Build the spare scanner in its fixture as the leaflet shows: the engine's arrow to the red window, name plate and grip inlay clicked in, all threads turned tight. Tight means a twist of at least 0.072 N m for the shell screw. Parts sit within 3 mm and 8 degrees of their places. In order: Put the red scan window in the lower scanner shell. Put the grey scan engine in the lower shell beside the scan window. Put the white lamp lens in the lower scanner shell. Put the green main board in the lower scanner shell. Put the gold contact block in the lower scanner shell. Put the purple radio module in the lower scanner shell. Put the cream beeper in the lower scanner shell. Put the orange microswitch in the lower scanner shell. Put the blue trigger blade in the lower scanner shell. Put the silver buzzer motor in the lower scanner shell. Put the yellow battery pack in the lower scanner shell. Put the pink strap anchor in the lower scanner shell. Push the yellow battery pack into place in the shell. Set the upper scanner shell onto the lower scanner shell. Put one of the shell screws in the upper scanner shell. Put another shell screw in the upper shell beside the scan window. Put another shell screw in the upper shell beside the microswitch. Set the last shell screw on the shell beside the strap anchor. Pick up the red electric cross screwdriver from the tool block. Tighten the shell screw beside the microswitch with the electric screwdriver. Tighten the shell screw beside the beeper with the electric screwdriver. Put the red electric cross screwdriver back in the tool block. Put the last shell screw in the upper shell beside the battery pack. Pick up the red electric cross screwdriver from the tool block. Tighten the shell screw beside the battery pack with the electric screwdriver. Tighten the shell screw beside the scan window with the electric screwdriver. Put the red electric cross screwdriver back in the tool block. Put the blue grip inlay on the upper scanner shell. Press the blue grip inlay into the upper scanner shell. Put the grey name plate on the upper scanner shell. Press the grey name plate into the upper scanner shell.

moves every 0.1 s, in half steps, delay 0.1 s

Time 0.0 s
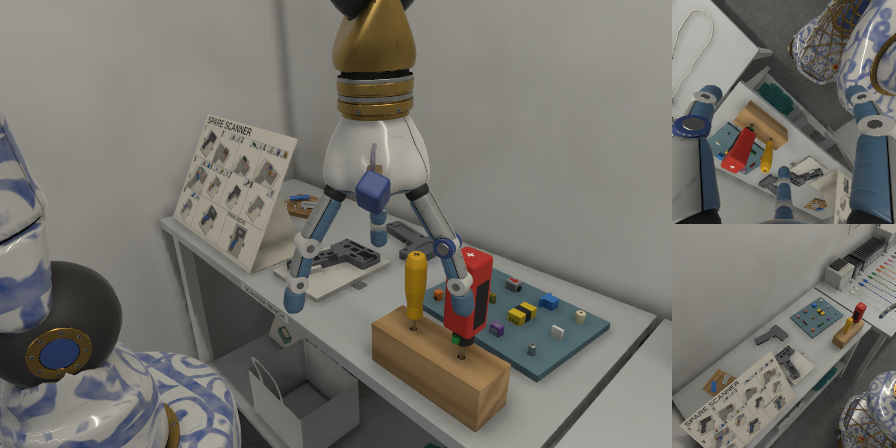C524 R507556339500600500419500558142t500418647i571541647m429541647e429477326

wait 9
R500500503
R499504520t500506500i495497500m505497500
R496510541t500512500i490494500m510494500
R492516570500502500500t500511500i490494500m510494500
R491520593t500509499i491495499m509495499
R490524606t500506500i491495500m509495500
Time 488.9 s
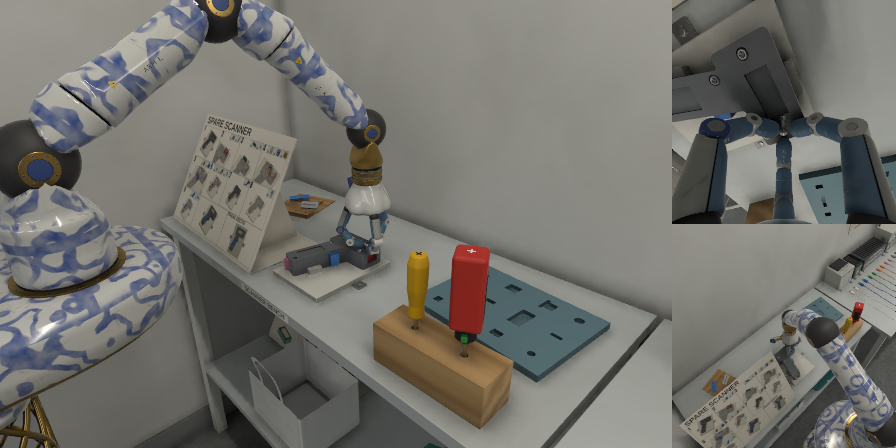C524 R511613462500600500597500477012t500487632i513507633m488507633e453497443

Rt500501500i498499499m502499499
Rt500503498i495497497m504497497
Rt500500499i499500500m501499500
Rt500502499i497498498m503498498
Rt500502499i497498498m503499498
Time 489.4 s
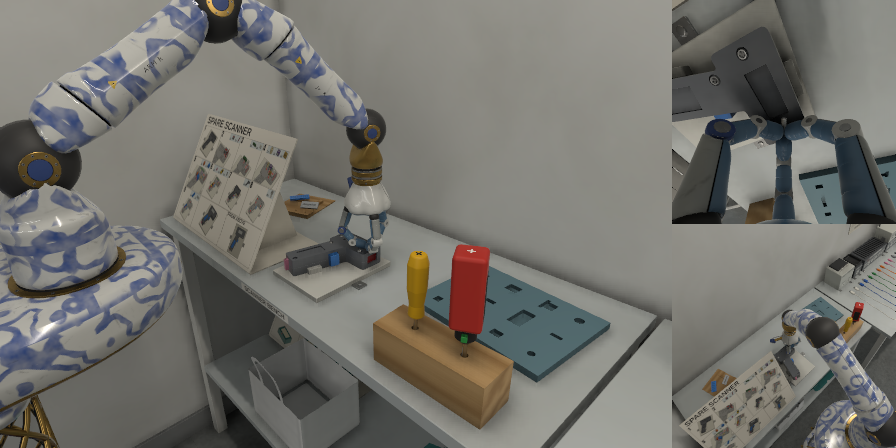C524 R511613462500600500597500477004t500490631i509505632m491505631e453497443

hold
Rt500502499
Rm502499499
hold
hold
R500496500
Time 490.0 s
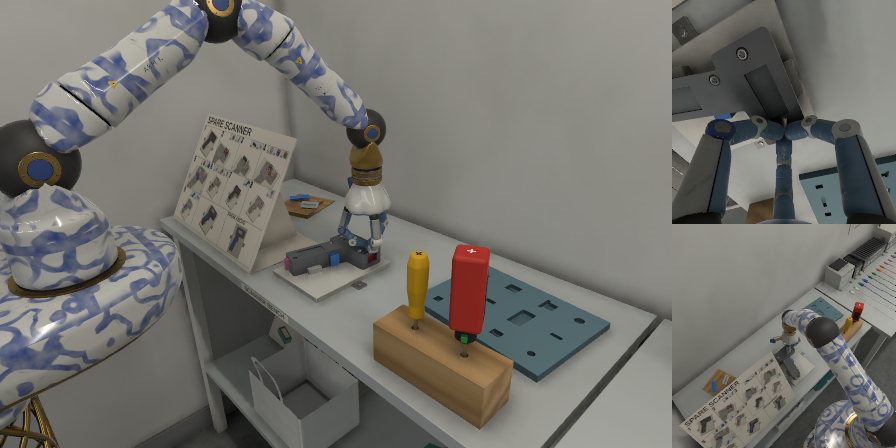C524 R511613462500600500597500477003t500491631i508505632m492505631e453497443

R500492500500502500500
R499490497500504500500
R498490495500510500500
R495492488500520500500
R493494483500530500500
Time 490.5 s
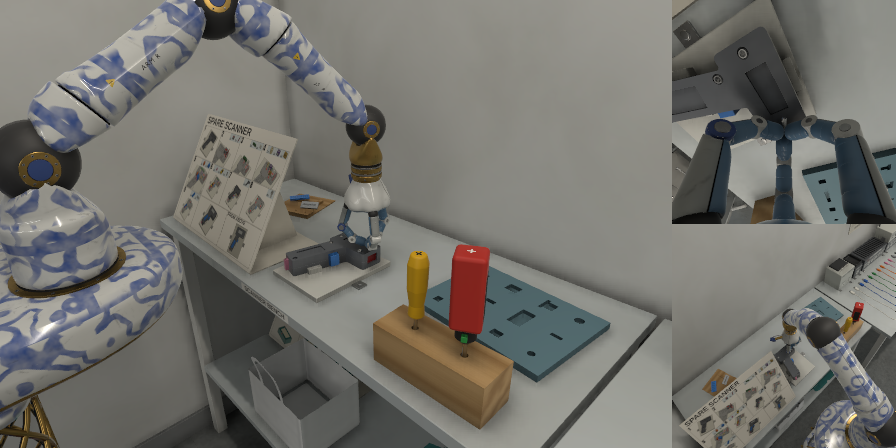C524 R511611461500600500596500471003t500491631i508505632m492505631e452496443

R491496478499536502500
R490498475499536502500
R491502478500532500500
R493504483500526500500
R496506489499516502500
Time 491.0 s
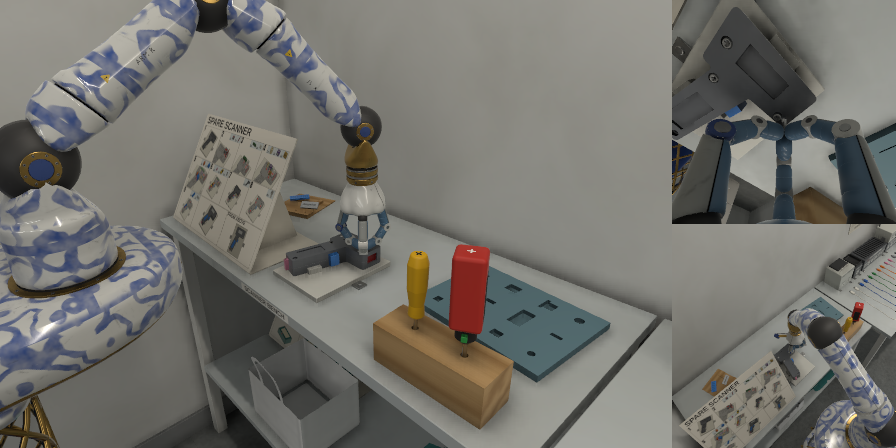C524 R509610455500600501582500443003t500491631i508505632m492505631e450493442

R499508497
R500506500500502500500
hold
hold
hold
hold
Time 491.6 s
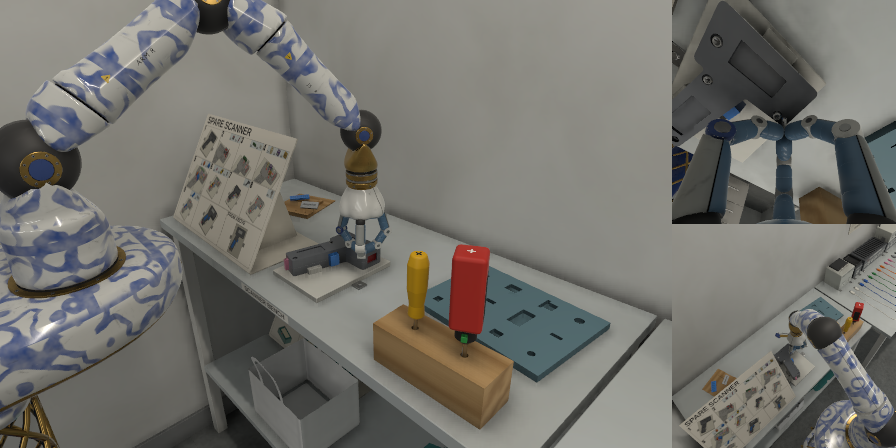C524 R508612454500600500579501439003t500491631i508505632m492505631e450493443

R500502500
R498506499m501499500
hold
hold
hold
R501502498
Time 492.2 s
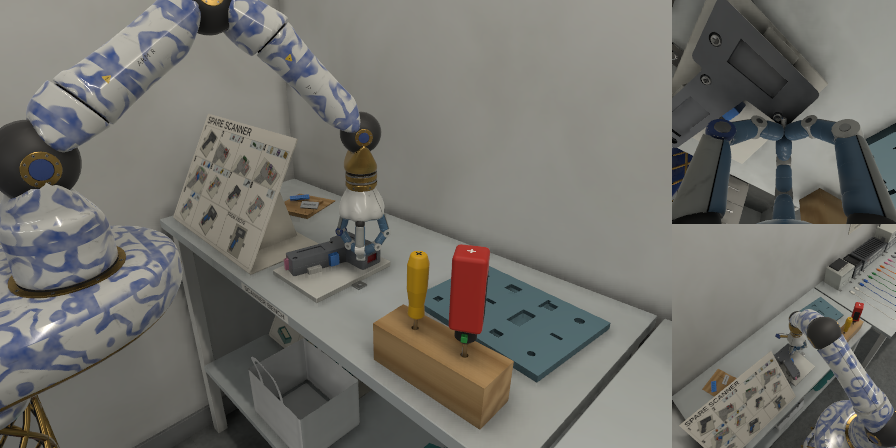C524 R508612454500600500579501439003t500491631i508505631m492505632e451494443

R501504498i498499499m501499500
hold
hold
hold
hold
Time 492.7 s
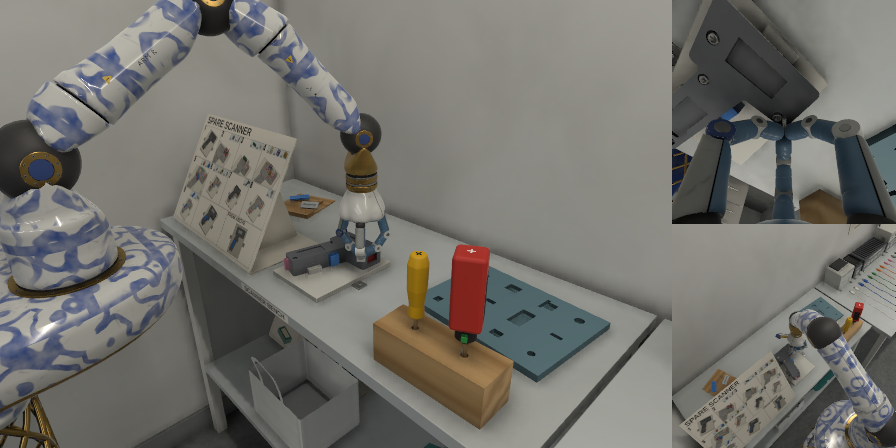C524 R508613454500600500579501439003t500491631i508505632m491505632e451494443

hold
Rt500501499i499499499m501500499
Rt500500499i499500500m501500500
Rt500499500i501501500m499500500
Rt500498500i502501500m498501500
Rt500497500i503501500m497501500
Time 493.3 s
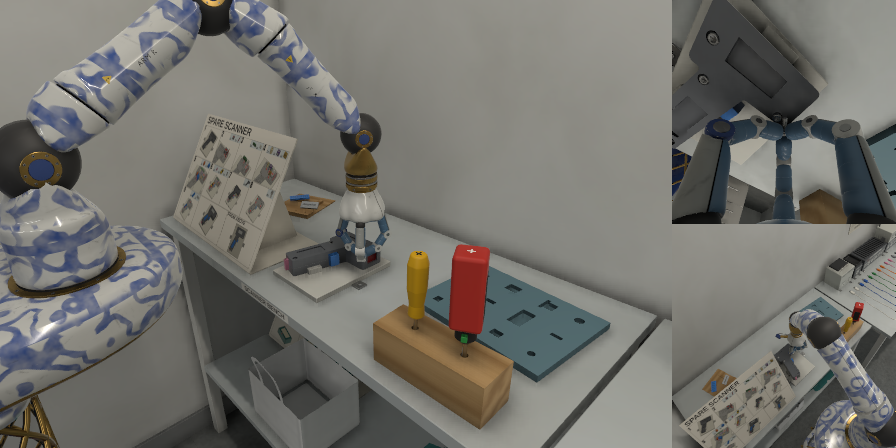C524 R508613454500600500579501439004t500490631i509506632m491505632e451494443

Rt500495500i505502500m495503500
Rt500495501
hold
Ri502501501
Ri501501501
hold
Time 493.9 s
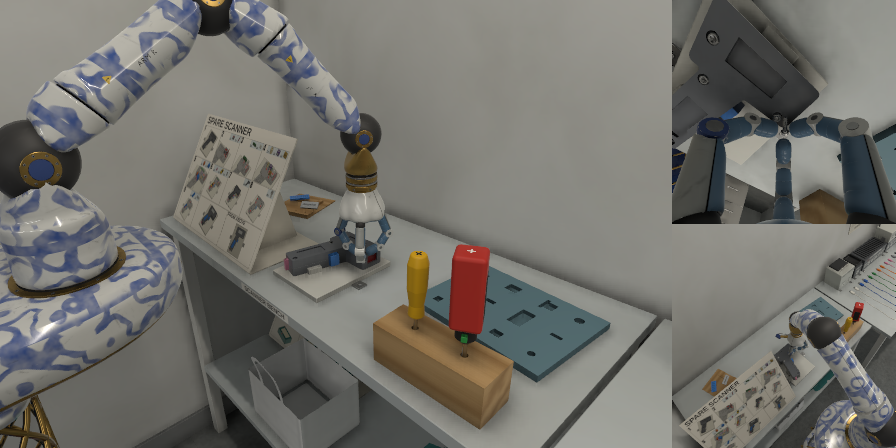C524 R508613454500600500579501439017t500484632i514508633m486508632e451494443

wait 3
R500498500
R500494500
R500490500
R500488500
R500486500
R500484500501502498500
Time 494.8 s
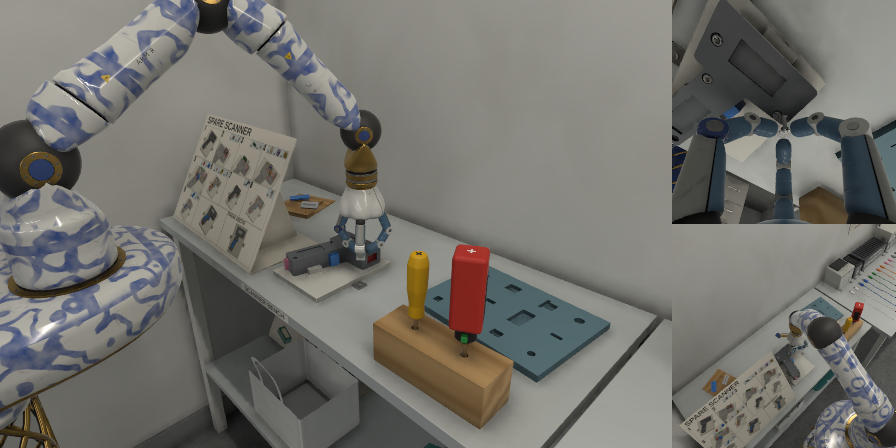C524 R508611454500600501579501439017t500484632i514508633m486508632e450493442

R498486499512510499500
R499490497522518500500
R501492494529520501500
R500492496530522499500
R498494495529522501500
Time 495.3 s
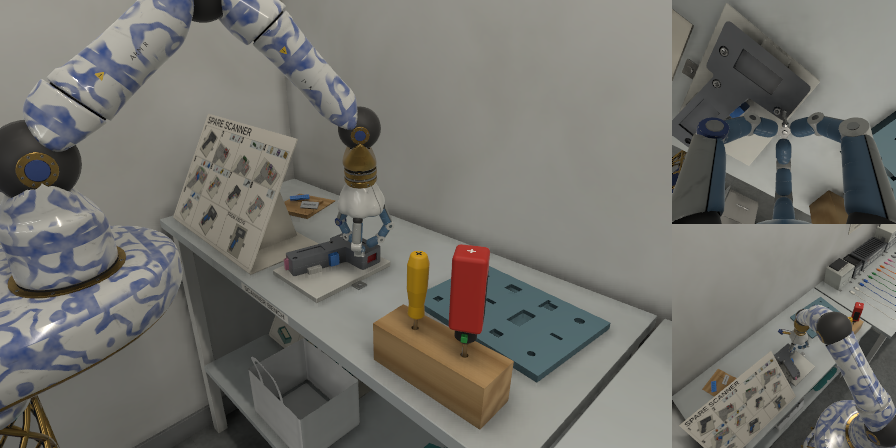C524 R508608454501599514572509431017t500484632i514508633m486508632e451489435

R498494495530522504500
R500494496531522504500
R500496496531520504500
R501498494530520506500
R500498496530520508500
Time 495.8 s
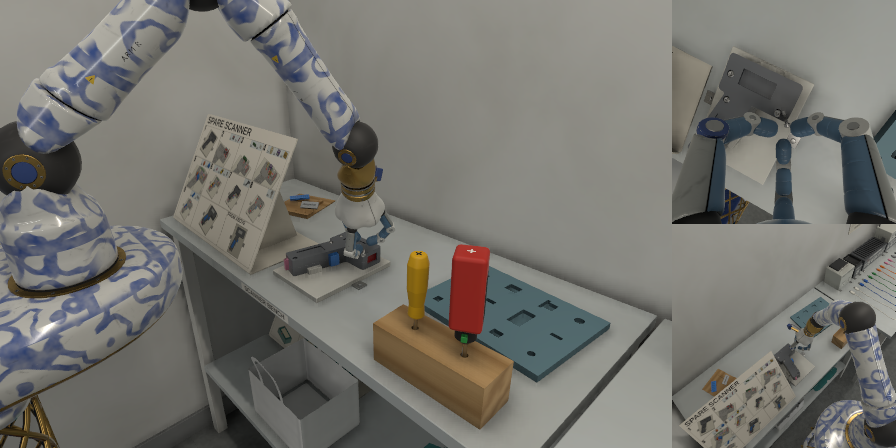C524 R508607454505592540556531423017t500484632i514508633m486508632e456486418

R498500495531520509500
R498502495531518509500
R501504494532518512500
R500504496532516512500
R500506496532516512500
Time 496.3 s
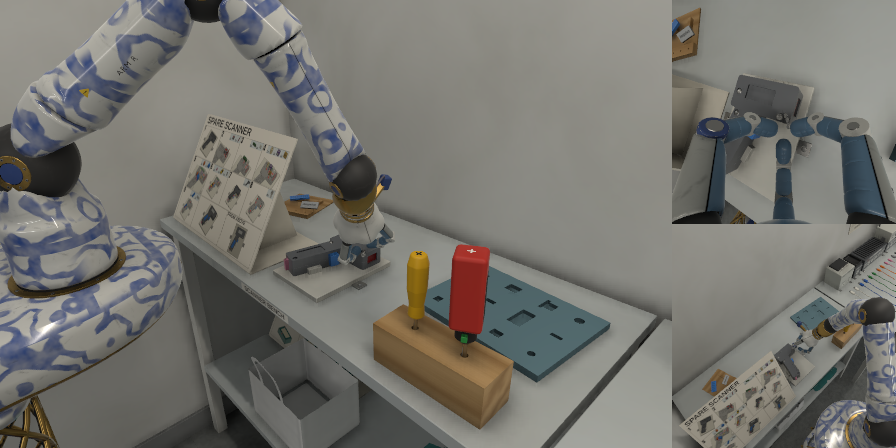C524 R507607453507578562539556426017t500484632i514508633m486508632e462490402

R500508496531516513500
R500508496531514513500
R498510495531514513500
R498510495530514515500
R500510496530512515500
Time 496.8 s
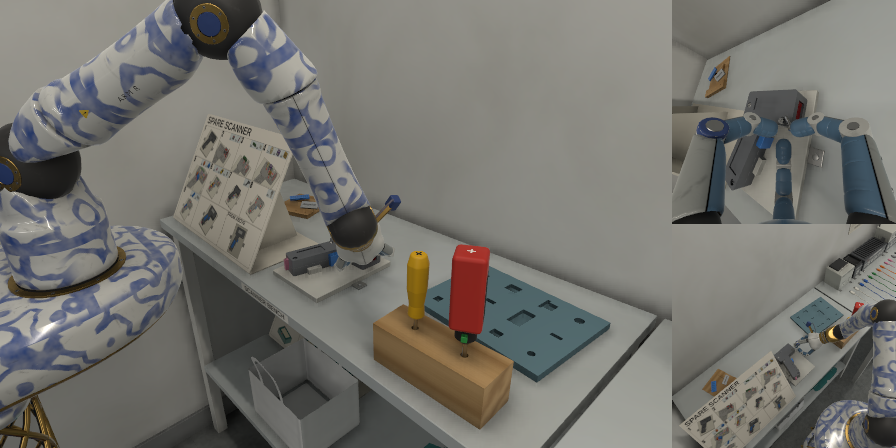C524 R507609453509558581520579442017t500484632i514508633m486508632e468500389

R500514496532510516500
R500516496532510516500
R500514496530508515500
R497512496528506516500
R498508499519504512500
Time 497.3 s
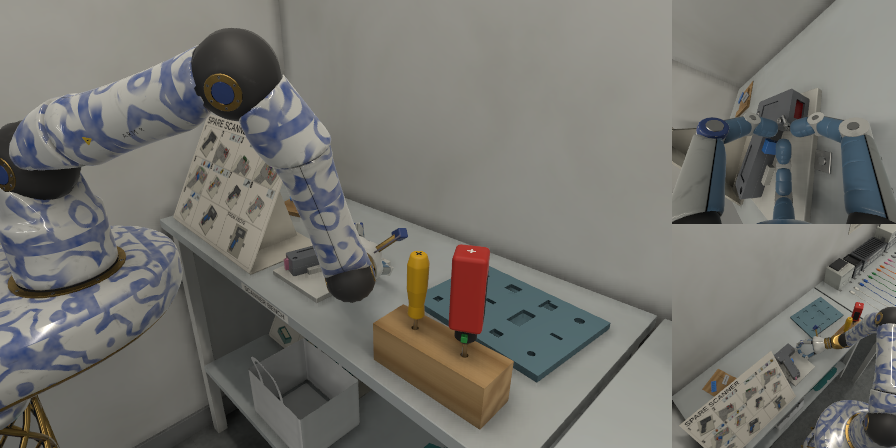C524 R507612452510532594501595468017t500484632i514508633m486508632e473519378

hold
R498500499
hold
hold
hold
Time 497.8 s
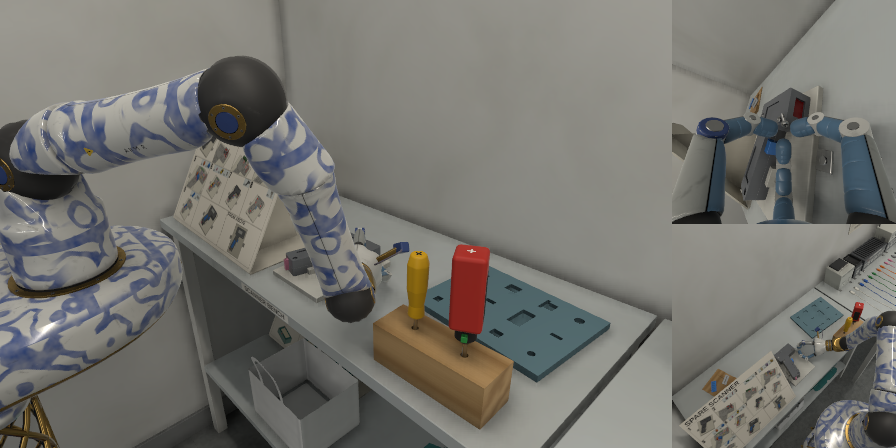C524 R506613452510527596497596474017t500484632i514508633m486508632e473521377

hold
R501502507
R503502513
R503502513
R501502512
R500502509
R501502507
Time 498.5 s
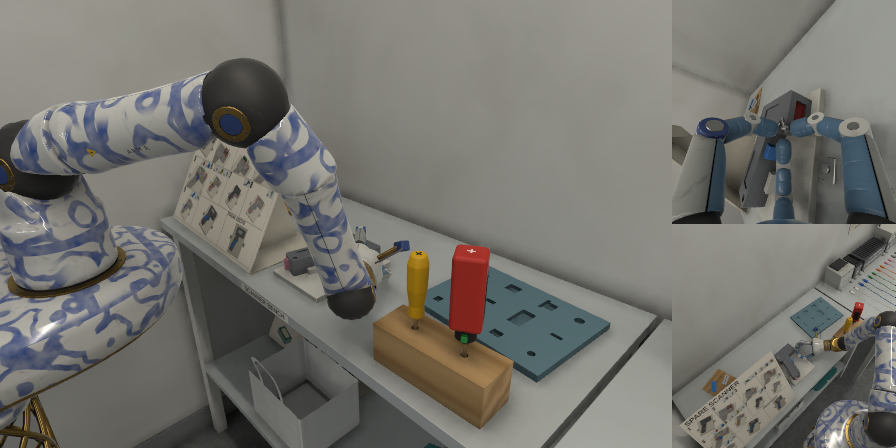C524 R507613455510527596497596474017t500484632i514508633m486508632e474522378

hold
hold
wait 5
R500502504
R501502507
hold
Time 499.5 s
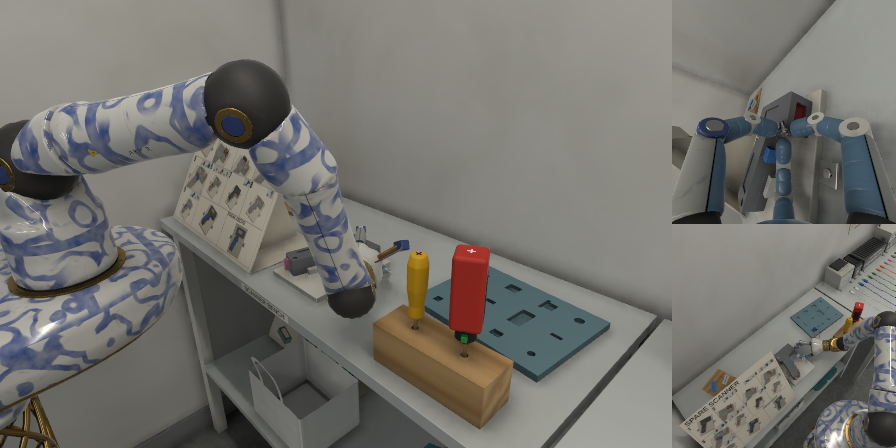C524 R507614456510527596497596474017t500484632i514508633m486508632e474522379

hold
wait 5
Rt500505500i496497500m504498500
hold
Rt500505500i496497500
Rt500501500i498499499
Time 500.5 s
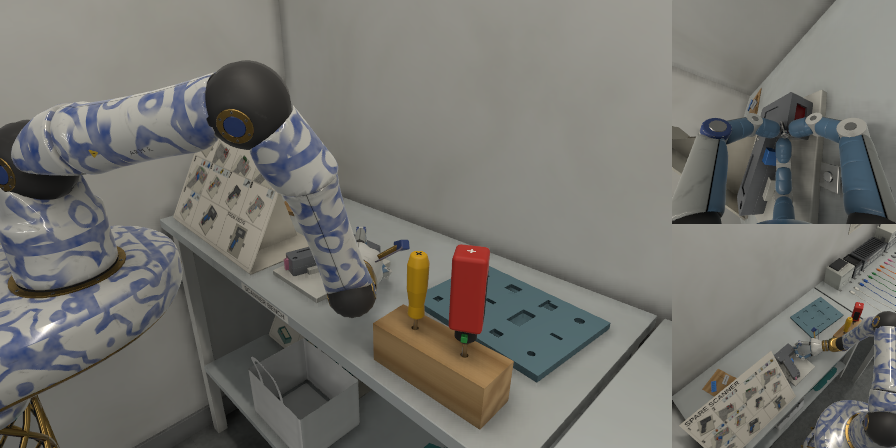C524 R507614456510527596497596474011t500487632i512507633m488507632e474523379

Rt500503498i495498497m504498497
Rt500500499i498500499m501500500
Rt500502499i496498498m503499498
Rt500502499i497498498m503498498
Rm503498498
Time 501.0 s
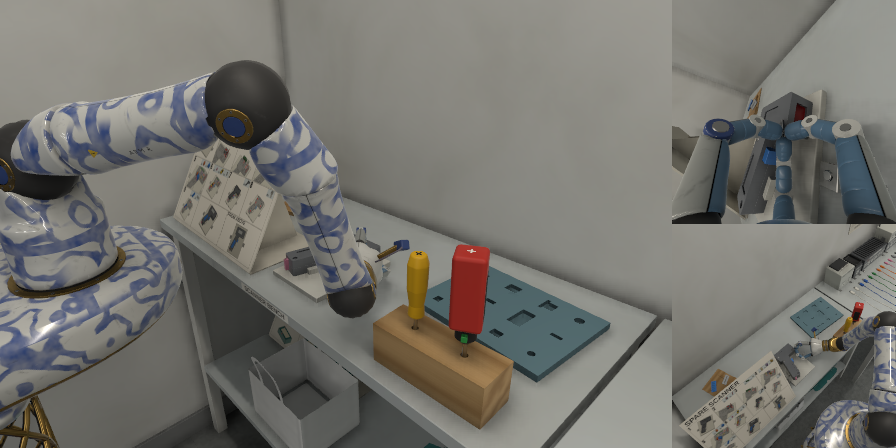C524 R507614456510527596497596474005t500489631i508505631m491505631e474522379

hold
Ri498499499
Rt500502500
Rt500501500i499499500m501500500
hold
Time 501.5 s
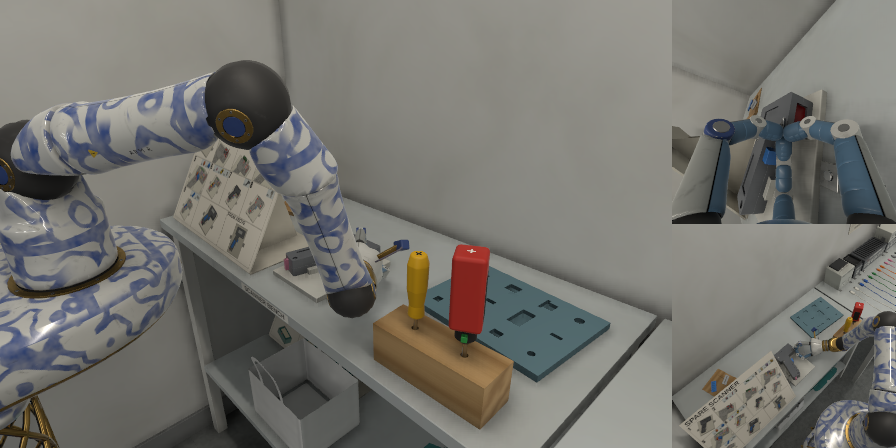C524 R507614456510527596497596474002t500490631i507504630m492504630e474522379

hold
Rt500501500
hold
hold
R500500500m500499500
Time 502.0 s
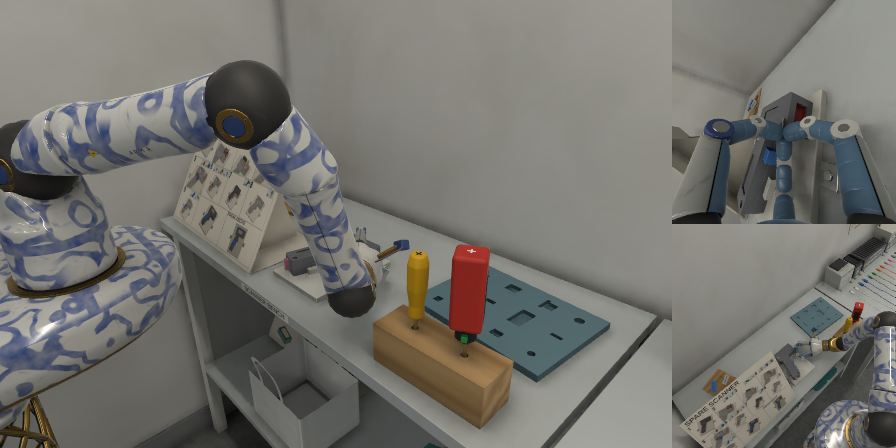C524 R507614456510527596497596474002t500490631i507504631m492505631e474522379

hold
hold
Rm501500500
hold
hold
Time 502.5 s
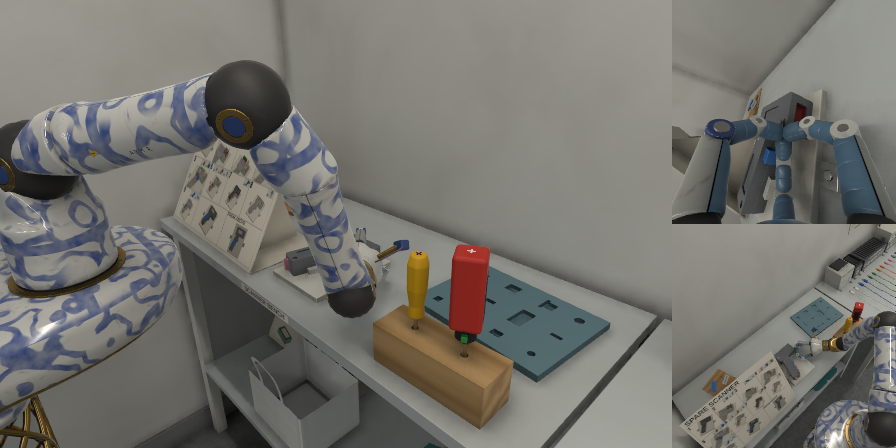C524 R507614456510527596497596474002t500490631i507504631m492504631e474522379

R500498500
hold
hold
Ri499500500
hold
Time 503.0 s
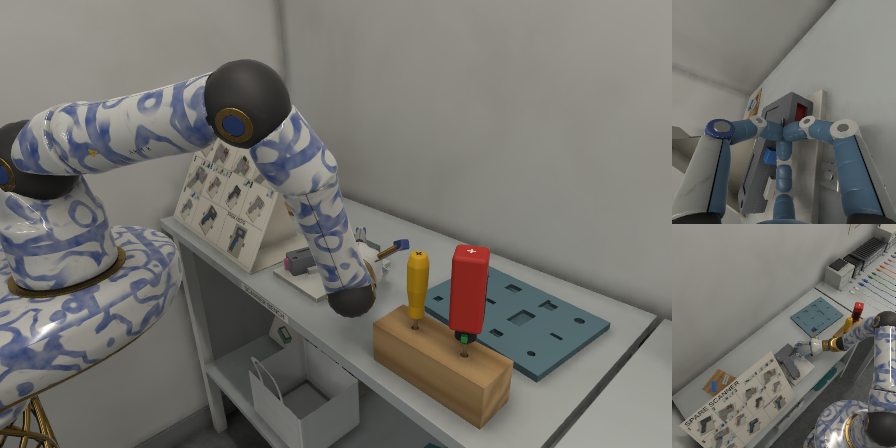C524 R507614456510527596497596474002t500490631i507504631m492505631e474522379

Rt500501500m501499500
hold
R500498500
R500496500
Ri500500501
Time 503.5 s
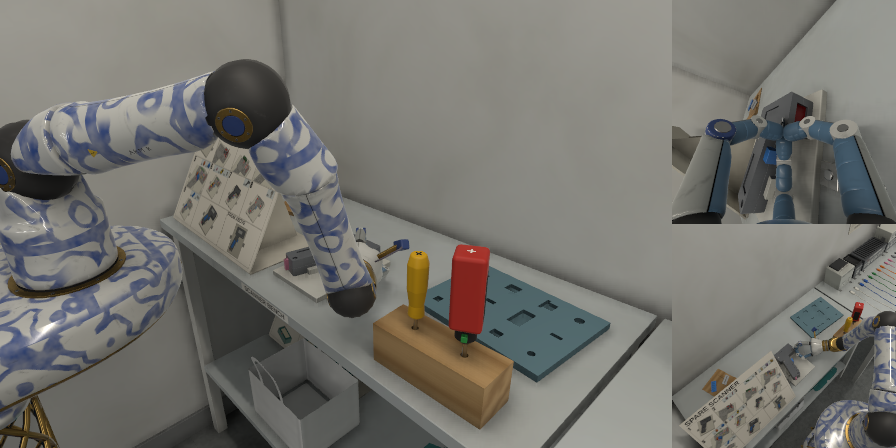C524 R507613456510527596497596474002t500491632i507504631m492505631e474522379

Rm500500501
hold
Rt500500501i501500500
Ri500500499
hold
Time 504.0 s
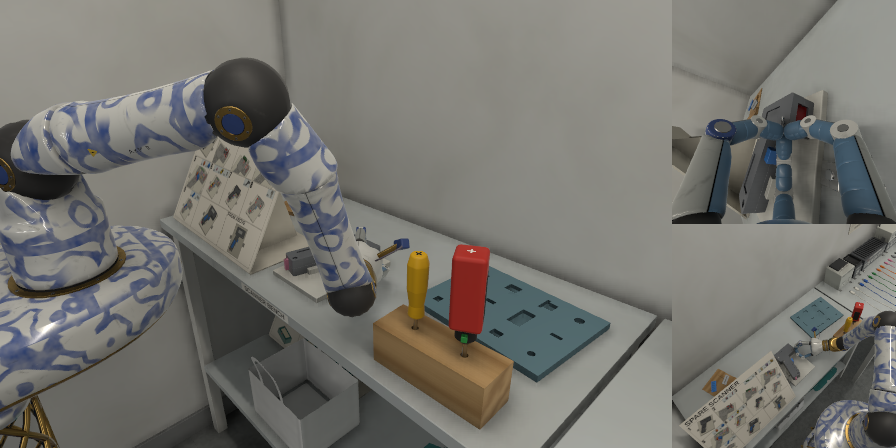C524 R507613456510527596497596474003t500490632i508505633m492505632e474522379

hold
R499496502
R499494502
R499496502i501500500
Ri499499500
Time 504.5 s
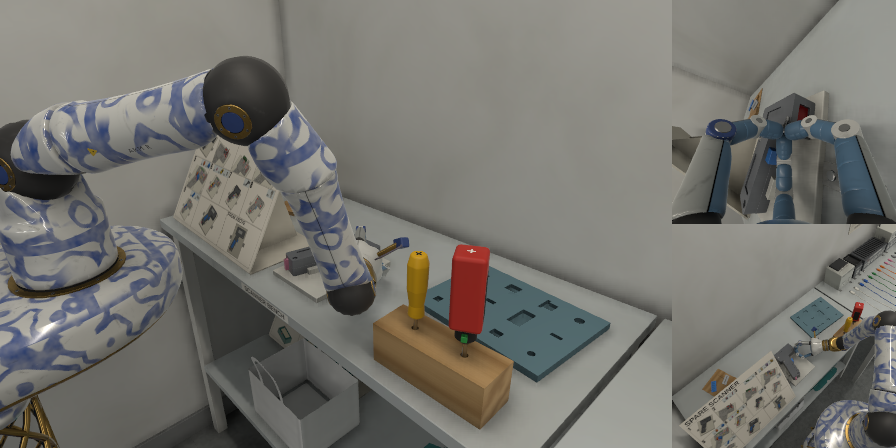C524 R507613456510527596497596474004t500490633i508505632m492505633e474521379

Ri500499500m500500499
hold
hold
R501496503t500499500i501501500m499500500
R500492504
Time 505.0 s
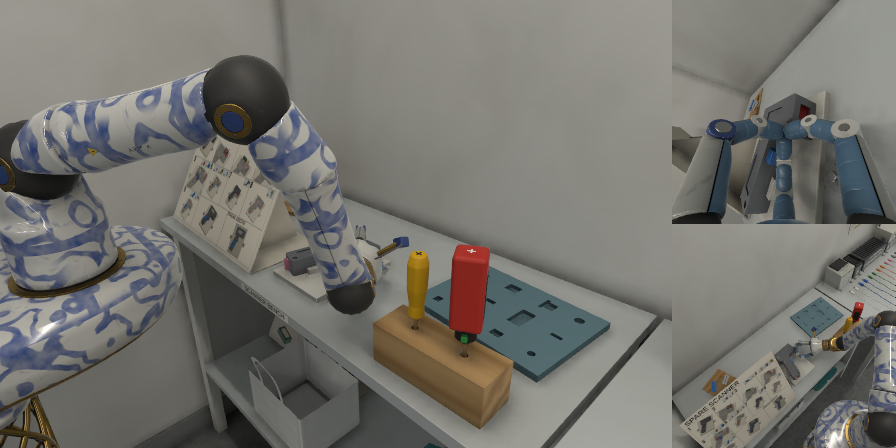C524 R507613456510527596497596474003t500490633i509504632m492505632e474521379

Rm499500501
hold
R500498500
hold
hold
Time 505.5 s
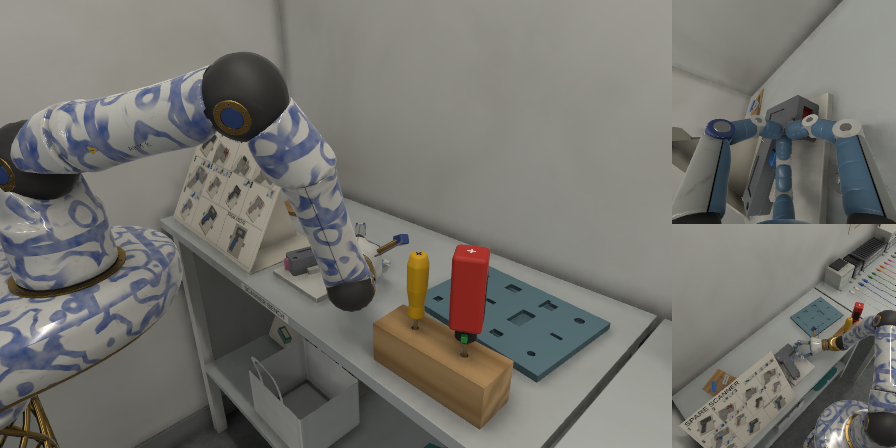C524 R507612457510527596497596473005t500489633i509505632m491505633e474520379

hold
R500500496
R500498491
hold
hold
hold
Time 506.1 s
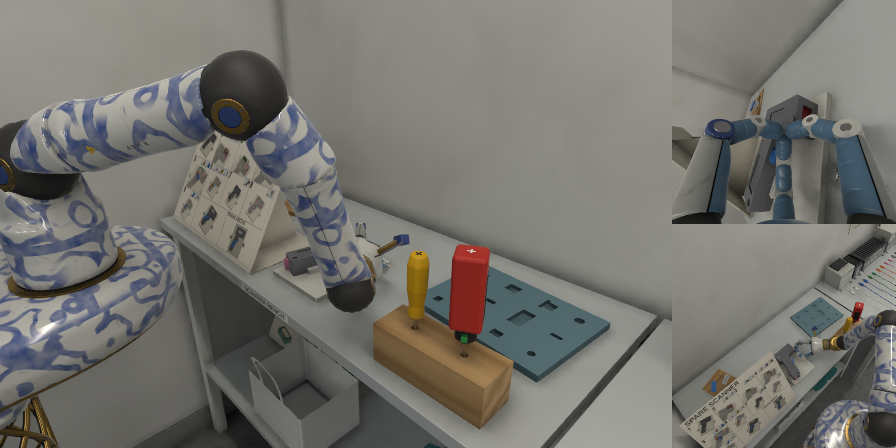C524 R507611456510527596497596474005t500489633i509505632m491505633e473520379

R498492490t500495500i504503500m495503500
R497482483498500499500t500489500i509506500m490506500
R499480488487500496500t500488500i510506500m490506500
R501484498474498494500t500492500
R500486504470498494500
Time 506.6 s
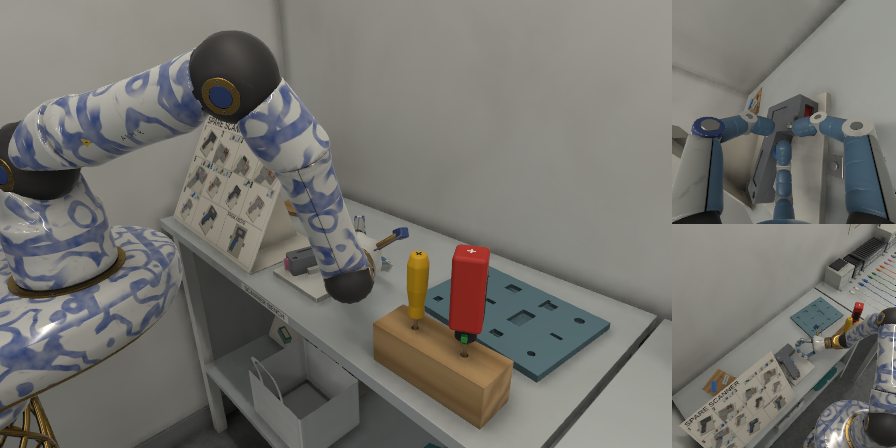C524 R507608454511536593500593464027t500478633i518511632m481511633e471511380

R499486506468498493500
R499486506468496493500
R501488507468496493500
R502490505468496493500
R500492504468496493500
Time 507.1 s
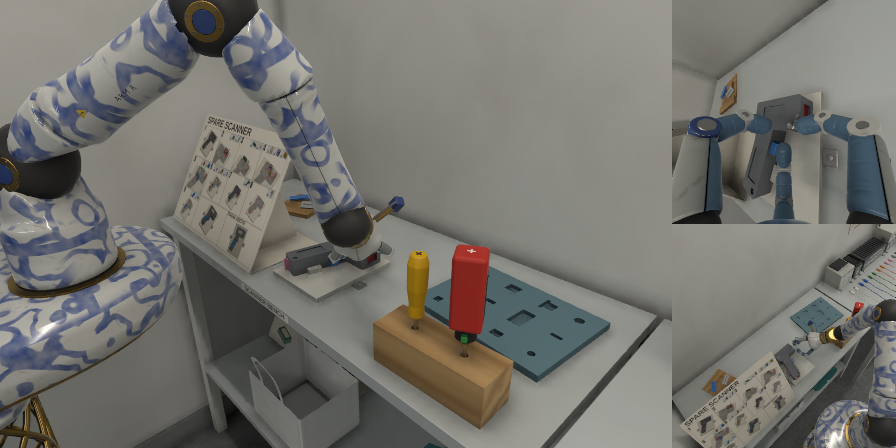C524 R507605454512560579507579439030t500477633i520512632m480511633e465495391

R501492507468494493500
R501496507467494495500
R501498507467494495500
R501500507467494495500
R501502507467494495500
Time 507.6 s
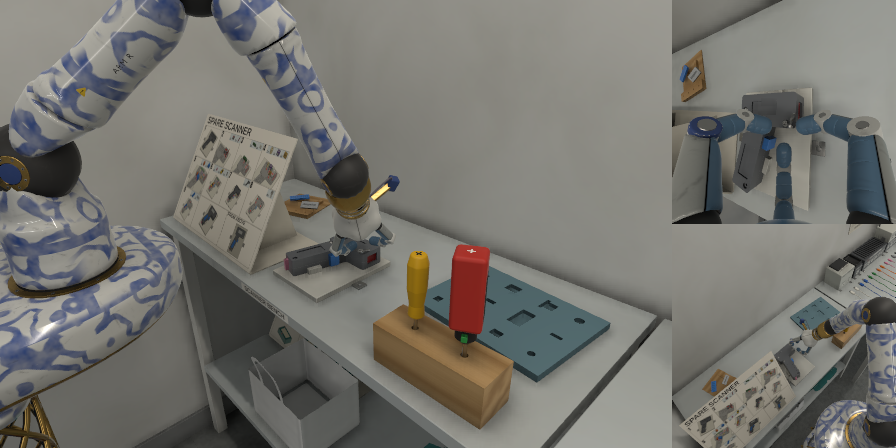C524 R508605455512579560515559420030t500477633i520512632m480511633e460487402

R501504507466494496500
R500506509468494497500
R501508507466494496500
R501512507466492496500
R500512509468492497500
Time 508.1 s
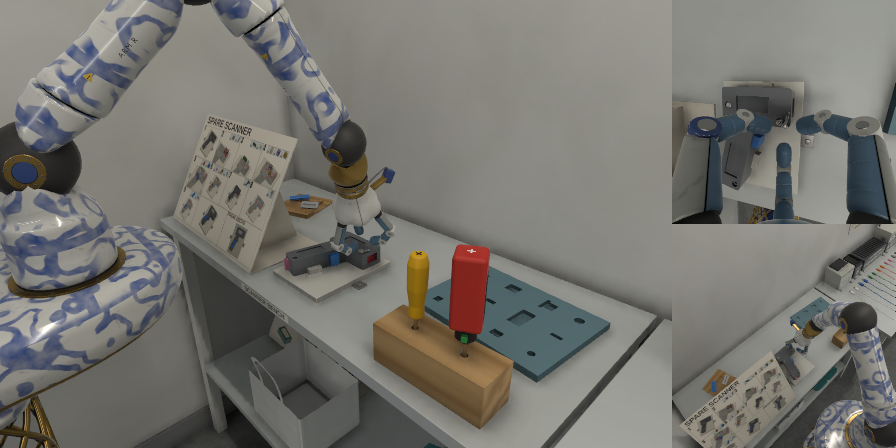C524 R508606456513593535521532408030t500477633i520512632m480511633e453484420

R500514509467492499500
R501512507468494497500
R501508503479496498500
hold
hold
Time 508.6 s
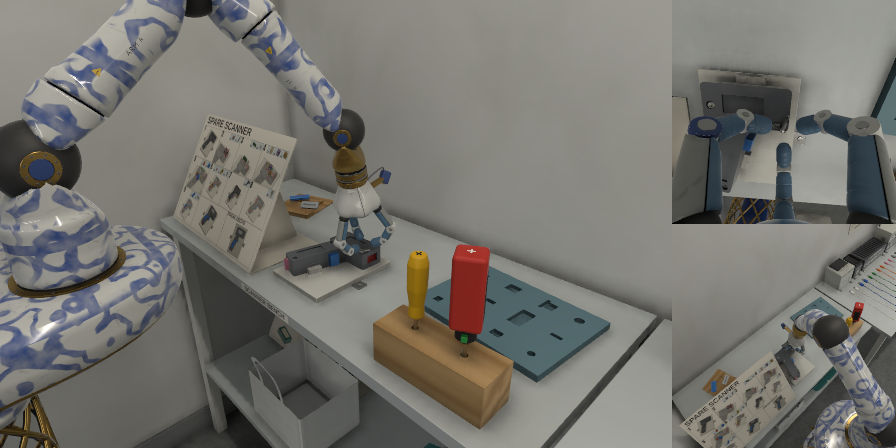C524 R509609457513598513527509404030t500477633i520512632m480511633e447487439

hold
R499500502
hold
hold
R512502499
R525502499
